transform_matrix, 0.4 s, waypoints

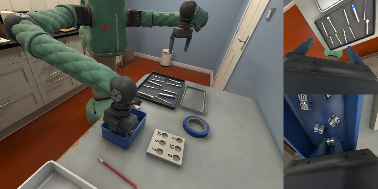R 994 -248 21, 6 -9 -99, 82 57 0, 22. L 691 244 237, 0 0 -100, 0 -100 0, 110. Camera 1315 -370 463, -70 44 -56, 47 88 10
right matrix: -0.563 0.824 0.056 0.994 0.820 0.566 -0.090 -0.248 -0.106 -0.005 -0.994 0.021; gripper: 0.022
left matrix: 1.000 0.000 -0.002 0.691 0.000 -1.000 0.001 0.244 -0.002 -0.001 -1.000 0.237; gripper: 0.110

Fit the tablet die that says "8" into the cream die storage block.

right matrix: -0.567 0.822 0.057 0.986 0.817 0.569 -0.089 -0.237 -0.106 -0.004 -0.994 0.085; gripper: 0.000
left matrix: 1.000 0.000 -0.001 0.691 0.000 -1.000 0.001 0.244 -0.001 -0.001 -1.000 0.237
